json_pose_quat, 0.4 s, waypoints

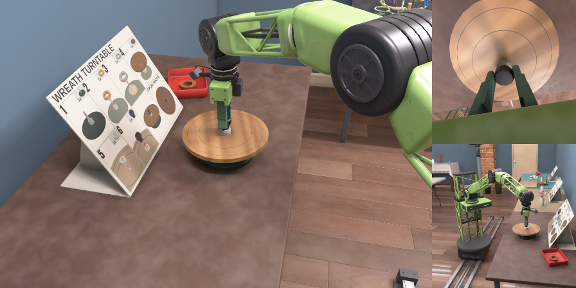R 1133 29 95, 0 0 -100, 75 -67 0, 34. Base. Camera 339 464 702, 71 -37 -60, -48 -88 -3
{"arm": {"position": [1.133, 0.029, 0.095], "rotation": [0.000, 0.913, 0.409, 0.003], "gripper": 0.034}, "base": [0.000, 0.000, 0.000]}

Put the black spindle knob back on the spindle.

{"arm": {"position": [1.133, 0.029, 0.096], "rotation": [0.000, 0.910, 0.415, 0.002], "gripper": 0.045}}
